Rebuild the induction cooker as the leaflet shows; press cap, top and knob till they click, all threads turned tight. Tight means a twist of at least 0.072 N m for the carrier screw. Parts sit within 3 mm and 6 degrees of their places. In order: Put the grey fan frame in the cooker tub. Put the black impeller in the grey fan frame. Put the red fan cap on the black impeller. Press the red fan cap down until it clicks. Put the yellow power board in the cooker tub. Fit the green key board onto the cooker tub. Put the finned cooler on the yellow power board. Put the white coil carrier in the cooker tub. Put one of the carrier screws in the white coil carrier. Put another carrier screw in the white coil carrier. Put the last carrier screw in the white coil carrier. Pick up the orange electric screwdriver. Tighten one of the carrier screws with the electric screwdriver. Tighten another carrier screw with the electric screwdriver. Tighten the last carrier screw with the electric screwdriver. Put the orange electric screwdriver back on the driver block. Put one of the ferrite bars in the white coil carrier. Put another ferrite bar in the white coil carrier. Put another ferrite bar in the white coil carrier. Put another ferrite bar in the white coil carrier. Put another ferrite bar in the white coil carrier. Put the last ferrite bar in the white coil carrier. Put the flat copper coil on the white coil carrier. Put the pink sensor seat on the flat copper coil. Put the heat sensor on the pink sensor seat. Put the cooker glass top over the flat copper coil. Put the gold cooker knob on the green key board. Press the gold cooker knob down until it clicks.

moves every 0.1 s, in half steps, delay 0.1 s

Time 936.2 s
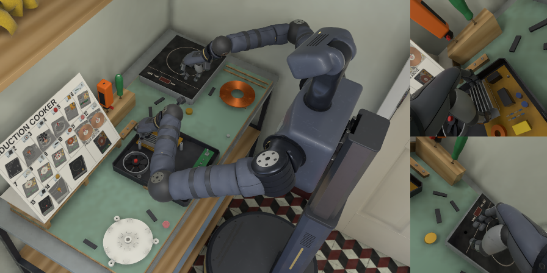C552 R515821578500600500407500537024t515527625i524566625m506567625r490540566l479539560e614771595 L478844515503600493589494456061t515492624i524416625m506416625r490457556l478459551e495785426

L498510500
L498512500
L498500500
hold
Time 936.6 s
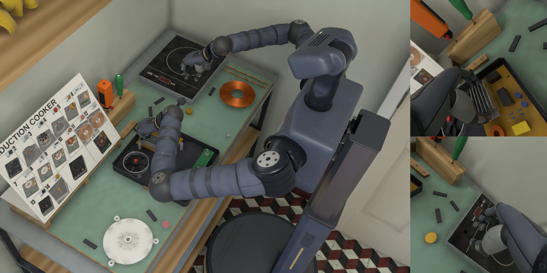C552 R515821578500600500407500537024t515527625i524566625m506567625r490540566l479539560e614771595 L478844515502600493589495456061t515493624i524417625m506417625r490457556l478459551e495786426

hold
hold
hold
hold
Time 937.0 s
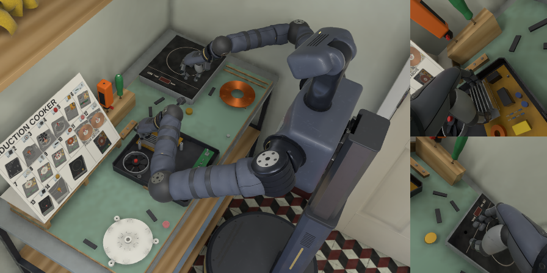C552 R515821578500600500407500537024t515527625i524566625m506567625r490540566l479539560e614771595 L478844515503600493589494456061t515493624i524417625m506417625r490457556l478459551e495786426

L498492500
L498486500
L500484500
L502486500
hold
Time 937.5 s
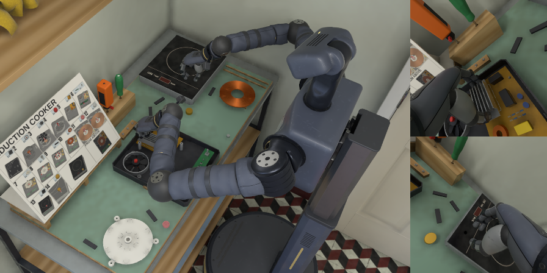C552 R514822578500600500407500537024t515527625i524566625m506567625r490540566l479539560e614771595 L478842515503600493589494456061t515492624i524417625m506416625r490457556l478459551e494785426

hold
hold
hold
L500500498502500498500
L500504498502498496500
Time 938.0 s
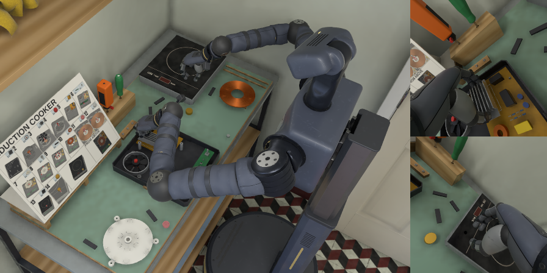C552 R514821578500600500407500537024t515527625i524566625m506567625r490540566l479539560e614771595 L478841515503600493590494456061t515492624i524417625m506416625r490457556l478459551e494784426

L500508498
L502510500
L500510500502500500500
L500510500
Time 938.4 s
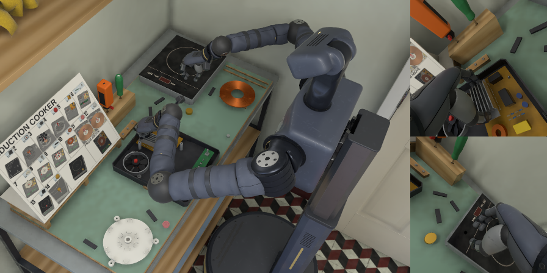C552 R514821578500600500407500537024t515527625i524566625m506567625r490540566l479539560e614771595 L478842515505600494590493457061t515492624i524417625m506416625r490457556l478459551e494785426

L500510498
L500512498
L500498500
hold
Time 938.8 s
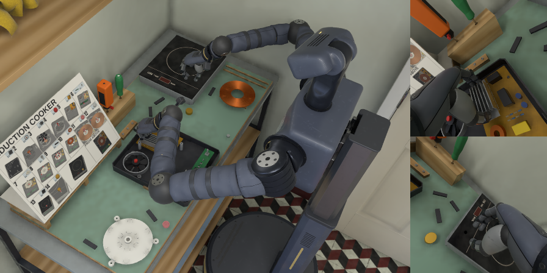C552 R515821578500600500407500537024t515527625i524566625m506567625r490540566l479539560e614771595 L478844515504600495590494456061t515492624i524416625m506416625r490457556l478459551e495786425

hold
hold
L500500498t500481499m501508499
hold
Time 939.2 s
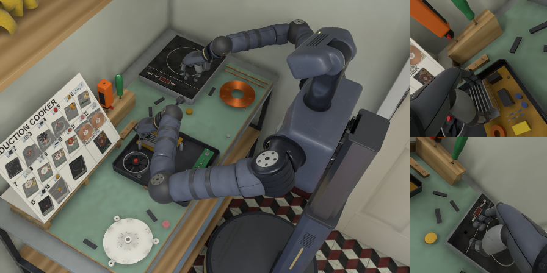C552 R514822578500600500407500537024t515527625i524566625m506567625r490540566l479539560e614771595 L478843515505600495590494456061t515492624i524416625m506416625r490457556l478459551e495786425

L500502500
L500506500
L498510498
L498512498
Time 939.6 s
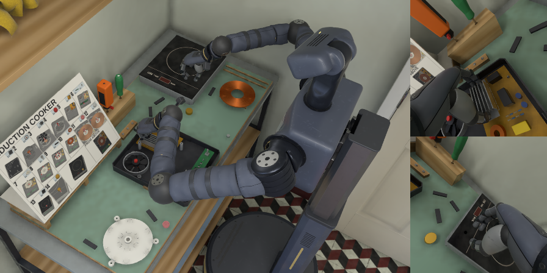C552 R515821578500600500407500537024t515527625i524566625m506567625r490540566l479539560e614771595 L478844515504600495590494456061t514492624i524416625m507416625r490457556l478459551e495786425

hold
L498500500500500500500
L498498500498500498500
hold
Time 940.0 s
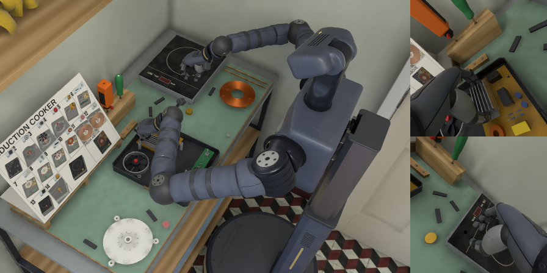C552 R515821578500600500407500537024t515527625i524566625m506567625r490540566l479539560e614771595 L478845515504600496590495456061t514492624i524417625m507416625r490457556l478459551e495787425

L498500500
Lt502480498m499507499
hold
Lt502482499i499509500
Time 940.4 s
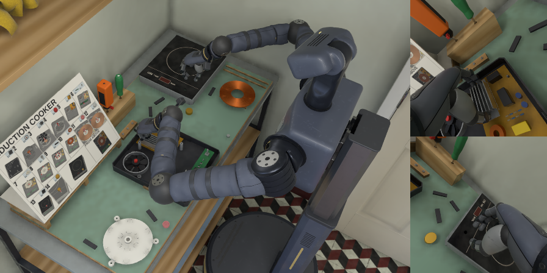C552 R515821578500600500407500537024t515527625i524566625m506567625r490540566l479539560e614771595 L478844515504600495590494456061t514492624i524416625m507416625r490457556l478459551e495787425

Lt501492500i500504500m500503500
Lt500501500i500499500m500499500
Lt500502500i500498500m500498500
Lt500503500i500497500m500496500
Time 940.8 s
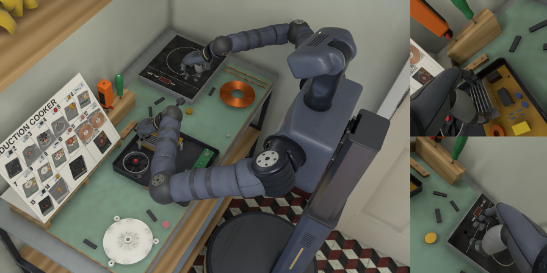C552 R515821578500600500407500537024t515527625i524566625m506567625r490540566l479539560e614771595 L478844515504600495590494456062t515493624i524416626m507416626r490457556l478459551e495787425

Lt500503500i500496500m500495500
Lt500504500i500495500m500492500r500502502l500501502
Lt500502500m499491499r500501504l500502505
Lm499490499r500503505l500501504
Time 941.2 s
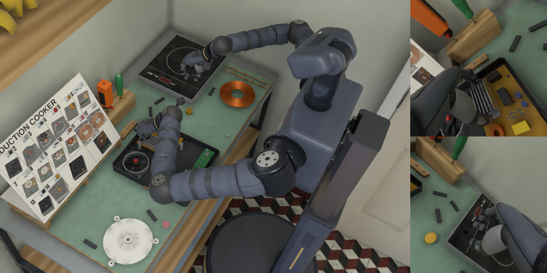C552 R515821578500600500407500537024t515527625i524566625m506567625r490540566l479539560e614771595 L478844515504600495590494456070t514498624i524410626m507415626r490458557l478459552e495787425

Lm499489499r500501506
Lm499488499l501500502
L494486499m499488499r500499503
L494464499m499488499r500500502l500500502
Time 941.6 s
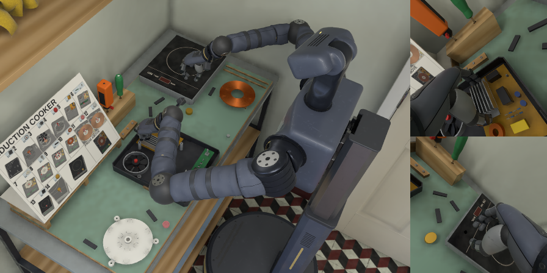C552 R515821578500600500407500537024t515527625i524566625m506567625r490540566l479539560e614771595 L479844514505600495590493456072t514498624i524409626m506412625r490460564l479460556e495787425

L492452501m499489499l500500502
L500456502m500502500
L500468500m501506501r500500501
Lm501506501l500501501
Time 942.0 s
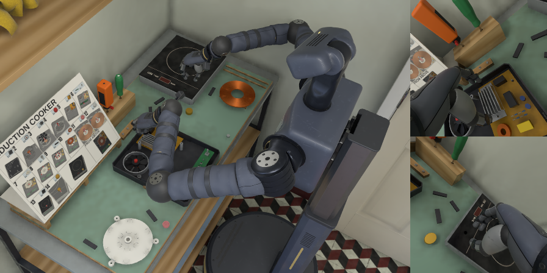C552 R514822578500600500407500537024t515527625i524566625m506567625r490540566l479539560e614771595 L478835515505600495590494456077t514498624i524409626m506403624r490460566l479460559e494784425

Lm500504501
Lm500502500
hold
Li499498500m500502499
